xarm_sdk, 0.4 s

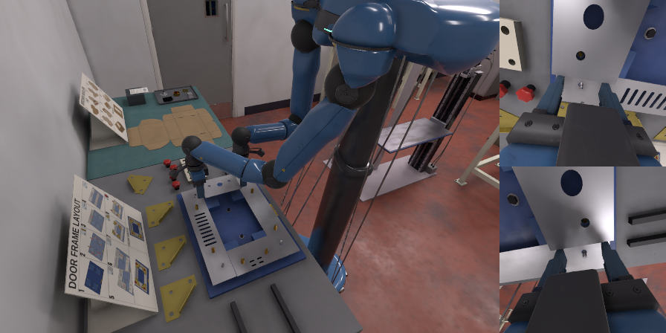R 320 -63 72, 0 0 -100, 35 -94 1, 60. L 495 2 76, -1 -1 -100, -35 94 -1, 60. Base. Camera 358 791 861, -7 -76 -64, -100 7 3
right.set_servo_cartesian([320.5, -63.3, 71.8, 179.7, -0.2, 20.4])
right.set_gripper_position(546)
left.set_servo_cartesian([495.4, 1.7, 76.4, -179.7, -0.6, -159.5])
left.set_gripper_position(541)
base.move(0.0, 0.0, 0.0)

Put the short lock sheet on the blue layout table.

right.set_servo_cartesian([327.9, -60.5, 73.3, 179.8, -1.9, 20.4])
left.set_servo_cartesian([489.0, -0.8, 68.5, -179.9, -2.1, -159.5])
base.move(0.0, 0.1, 0.0)
